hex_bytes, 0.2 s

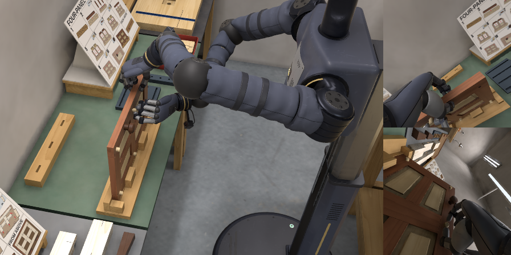R -122 1042 1104, -99 -1 13, -12 -18 -98, 9, tips 17 29 107, 18 61 108, 6 45 63, -10 43 56, -22 42 51. L -121 1023 1191, 0 100 0, 98 0 -18, 14, tips 15 -30 124, 24 -59 126, 6 -60 125, -10 -43 56, -22 -42 51. Camera 2125, 4 71 71, 100 -5 0

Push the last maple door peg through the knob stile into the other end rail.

7F47BA7B2800800800E6E7FF80C7F38008008008007F284B8037E783D7F97F982A800800800800800800FFF800800800800800800800800800800800800800800800
